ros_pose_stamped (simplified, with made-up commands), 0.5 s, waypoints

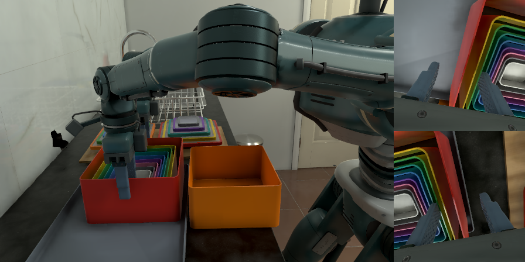R 520 -141 100, 0 1 -100, -1 -100 -1, 59. L 524 92 99, 0 -2 -100, -2 -100 2, 59. Base. Camera 390 679 415, -1 -94 -33, -100 3 -3
right_pose: {position: {x: 0.5204, y: -0.1414, z: 0.0995}, orientation: {x: -1.000, y: 0.006, z: 0.000, w: 0.005}}
right_gripper: {position: 0.0592}
left_pose: {position: {x: 0.5244, y: 0.0922, z: 0.0991}, orientation: {x: 1.000, y: -0.011, z: -0.002, w: 0.008}}
left_gripper: {position: 0.0588}
base: {forward: 0.0000, left: 0.0000, turn_left: 0.000}

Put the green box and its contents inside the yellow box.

right_pose: {position: {x: 0.5201, y: -0.1383, z: 0.0980}, orientation: {x: -1.000, y: 0.007, z: 0.000, w: -0.003}}
right_gripper: {position: 0.0578}
left_pose: {position: {x: 0.5246, y: 0.0895, z: 0.0978}, orientation: {x: 1.000, y: -0.008, z: -0.002, w: 0.001}}
left_gripper: {position: 0.0575}
base: {forward: 0.0001, left: 0.0000, turn_left: 0.000}
